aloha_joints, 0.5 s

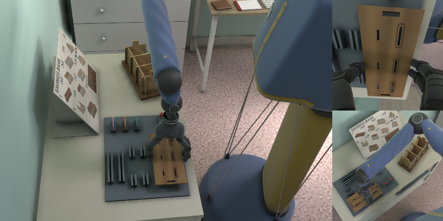R joints 85 -10 -108 100 -66 -9 6, 479 341 859, -2 14 -99, -98 -22 -1, 113, tips 0 -69 177, 15 67 178, -15 67 178. Torso joints 788. Camera 465 1281 2110, 3 -69 -73, -99 -10 6
[1.483, -0.179, -1.879, 1.741, -1.153, -0.163, 0.101, 0.74, 0.000, -0.069, 0.177, 0.015, 0.067, 0.178, -0.015, 0.067, 0.178, 0.788]

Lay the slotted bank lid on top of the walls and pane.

[1.591, 0.022, -1.837, 1.979, -1.146, -0.192, 0.064, 0.65, 0.000, -0.033, 0.175, 0.015, 0.039, 0.177, -0.015, 0.039, 0.178, 0.787]
